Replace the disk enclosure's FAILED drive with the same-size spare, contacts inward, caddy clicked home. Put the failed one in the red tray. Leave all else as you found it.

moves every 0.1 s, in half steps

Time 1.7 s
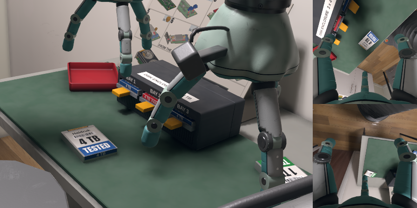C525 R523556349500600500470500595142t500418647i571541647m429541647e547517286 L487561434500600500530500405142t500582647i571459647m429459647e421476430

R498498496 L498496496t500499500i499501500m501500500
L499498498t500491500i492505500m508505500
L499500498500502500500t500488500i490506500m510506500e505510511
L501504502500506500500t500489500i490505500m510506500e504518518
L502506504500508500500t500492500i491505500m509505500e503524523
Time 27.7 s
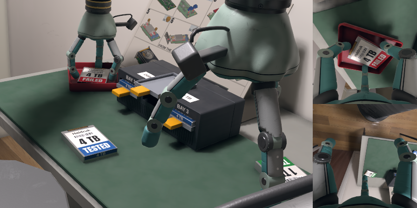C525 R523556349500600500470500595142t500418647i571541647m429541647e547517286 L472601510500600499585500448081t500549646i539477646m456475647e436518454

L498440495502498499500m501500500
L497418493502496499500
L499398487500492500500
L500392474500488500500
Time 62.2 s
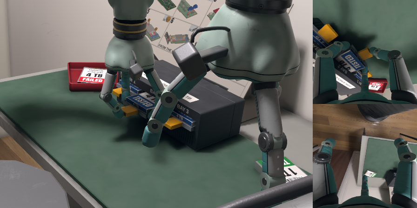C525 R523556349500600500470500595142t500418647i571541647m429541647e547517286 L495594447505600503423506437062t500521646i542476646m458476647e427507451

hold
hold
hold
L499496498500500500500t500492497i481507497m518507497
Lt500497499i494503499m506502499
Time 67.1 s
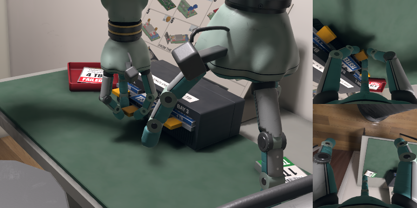C525 R523556349500600500470500595142t500418647i571541647m429541647e547517286 L494595445507600506423509436026t500514647i521488646m479487646e426507451

L507496506t500495500m499500500e508508503
L515496513t500495500m500501500e514504503
L524498520t500497498i496502499m505503498
L528496525t500491494i487507494m514508494
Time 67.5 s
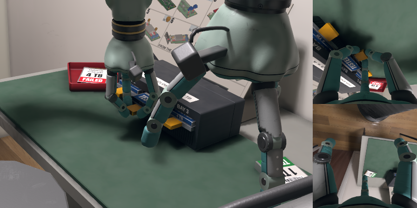C525 R523556349500600500470500595142t500418647i571541647m429541647e547517286 L495595447507600505423509436022t500509647i521488646m478488647e427507451

L527496521t500487491i481511490m519511490
L520496515t500487493
L514496511m517509492
L510496509t500489494i483509492m517508492
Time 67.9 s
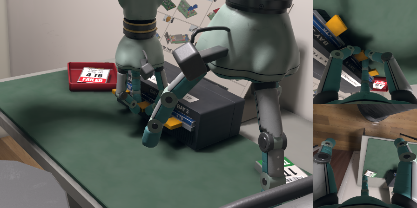C525 R523556349500600500470500595142t500418647i571541647m429541647e547517286 L500595451506600505423508436017t500508645i519491645m481490645e432507450

L510494509
L513494510t500485491i481508490m519508490
Lt500483490i479509488m521509489
Lt500480488i477509487m522509488
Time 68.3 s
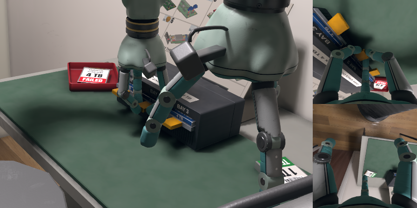C525 R523556349500600500470500595142t500418647i571541647m429541647e546517286 L501595452506600505424508436018t500510646i519493645m481492645e433506450

L503496503t500481489
L500496500
L497496497
L493494494
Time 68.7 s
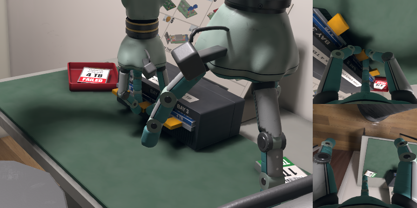C525 R523556349500600500470500595142t500418647i571541647m429541647e546517286 L501595451506600505423508436017t500509646i518492645m481492645e433506450

L493494494
hold
hold
Li477512486m523510487
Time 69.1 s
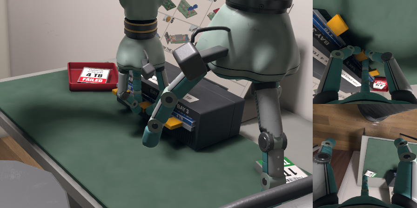C525 R523556349500600500470500595142t500418647i571541647m429541647e547517286 L500595451507600506423509436016t500508645i518491645m481491645e432506450

hold
Lt500488493i482509491m518508491
L497494497t500496498i494503498m506503498
Lt500501500i501500500m499500500
L497494497t500502500i501499500m498499500
Lt500503499i502499499m498499499
Lt500504499i502499499m497498499
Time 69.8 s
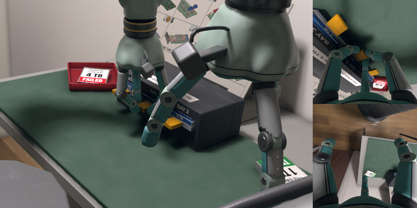C525 R523556349500600500470500595142t500418647i571541647m429541647e547517286 L500594451507600506423509436022t500510645i521489646m479489646e431506450

L497496497t500519501i510493500m490494500
L490490491t500523501i517489500m483489501
L482482484t500526502i522486501m478486501
L468462472t500529501i524486501m476485501
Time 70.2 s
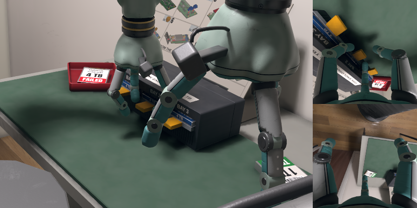C525 R523556349500600500470500595142t500418647i571541647m429541647e547517286 L499594451507600506423509436054t500530646i533482646m467482646e430506450

L458442464t500524500i517490500m482489500
L452420460i508495499m491495499
L452408460i500499499m500500499e443472484
L455404463500500500500
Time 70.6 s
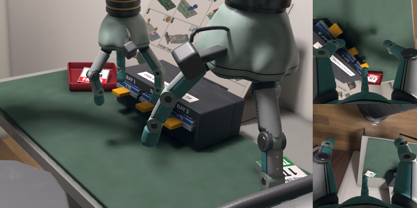C525 R523556349500600500470500595142t500418647i571541647m429541647e547517286 L491582444507600506423509436101t500557646i551470647m448470646e420502448

L461412465t500501500
L469432474
L479454481
L489476490
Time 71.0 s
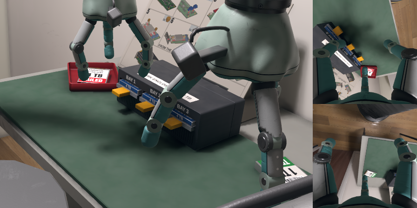C525 R523556349500600500470500595142t500418647i571541647m429541647e547517286 L486570440508600506424510436100t500558646i550470646m450471646e412497445

hold
hold
hold
hold
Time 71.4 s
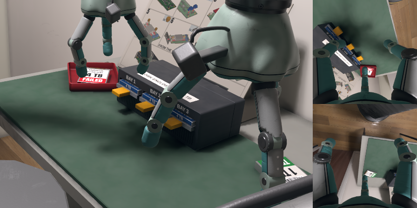C525 R523556349500600500470500595142t500418647i571541647m429541647e547517286 L485568439507600506423509436100t500558646i550470646m450471646e412497444

hold
hold
hold
hold
